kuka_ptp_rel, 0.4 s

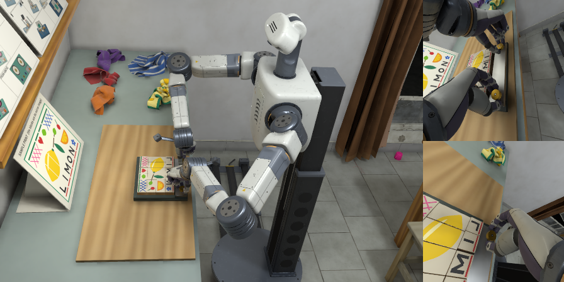R joints 85 10 -116 102 88 -100 -166, 394 -83 853, 0 0 -100, -16 -99 0, 27, tips 15 26 124, 24 68 125, 6 68 125, -10 40 66, -22 39 59. L joints 60 53 -92 124 49 -44 17, 395 86 853, 0 0 -100, -46 89 0, 26, tips 14 -26 124, 24 -67 125, 6 -68 126, -10 -40 66, -21 -39 59. Torso joints 728. Base. Camera 471 1316 2029, -11 -79 -61, -99 8 7

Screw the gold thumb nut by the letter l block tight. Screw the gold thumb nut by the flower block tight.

R: PTP_REL {A1 0.01, A2 0.27, A3 0.00, A4 0.14, A5 0.01, A6 0.01, A7 0.09}
R: GRIP(17.1)
R: SET_thumb({thumb_x -0.1, thumb_y 5.0, thumb_z 0.0})
R: SET_index({index_x 0.0, index_y -4.1, index_z 0.0})
R: SET_middle({middle_x 0.0, middle_y -5.1, middle_z 0.0})
L: PTP_REL {A1 0.10, A2 -0.18, A3 -0.06, A4 -0.09, A5 0.19, A6 0.01, A7 -0.22}
L: GRIP(17.3)
L: SET_thumb({thumb_x 0.9, thumb_y -4.1, thumb_z 1.0})
L: SET_index({index_x -0.9, index_y 4.2, index_z 0.5})
L: SET_middle({middle_x 0.1, middle_y 4.2, middle_z 0.1})
